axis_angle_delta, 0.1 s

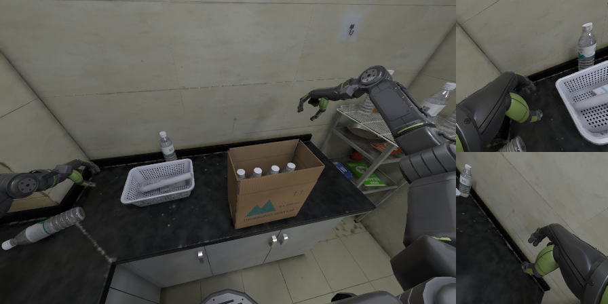R 622 -474 1143, 23 12 -97, 88 41 26, 47, tips 15 16 124, 23 78 126, 7 78 125, -10 40 66, -21 39 59. L 608 428 965, 25 -23 -94, -96 -14 -22, 47, tips 15 -16 125, 24 -77 125, 7 -78 125, -10 -41 66, -21 -39 60. Base. Head -12 41. Camera 107 -21 1442, 74 -16 -65, -21 -98 0

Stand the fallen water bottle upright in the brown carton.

right position: -0.1 0.0 0.1; rotation: -0.88 -0.20 -0.42 0.1; thumb: 0.0 0.0 0.0; index: 0.0 0.0 0.0; middle: 0.0 0.0 0.0; ring: 0.0 0.0 0.0; little: 0.0 0.0 0.0
left position: -0.1 0.1 0.0; rotation: -0.79 -0.57 -0.22 0.1; gripper: 4.6; thumb: 0.0 0.0 0.0; index: 0.0 0.0 0.0; middle: 0.0 0.0 0.0; little: 0.0 0.0 0.0
base: 1.1 2.4 6.1
head: 0.1 0.0
